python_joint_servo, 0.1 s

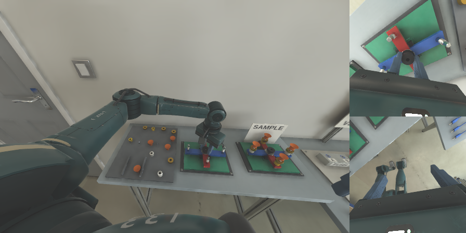R joints 108 71 -83 126 -71 105 -121, 331 -279 258, 0 0 -100, 0 -100 0, 110. L joints 83 20 -94 88 84 -84 -135, 475 47 61, 0 0 -100, 40 92 0, 29. Torso joints 416. Base. Camera 108 36 507, 72 33 -61, 42 -91 0
right.servo_j([1.886, 1.234, -1.454, 2.204, -1.233, 1.837, -2.118])
right.gripper.move(0.110)
left.servo_j([1.450, 0.350, -1.633, 1.529, 1.466, -1.463, -2.364])
left.gripper.move(0.029)
torso.move(0.416)
base.move(0.000, 0.000, 0.000)

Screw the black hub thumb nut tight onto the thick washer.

right.servo_j([1.897, 1.228, -1.447, 2.195, -1.220, 1.849, -2.116])
left.servo_j([1.487, 0.348, -1.665, 1.531, 1.501, -1.447, -2.850])
left.gripper.move(0.000)
torso.move(0.410)
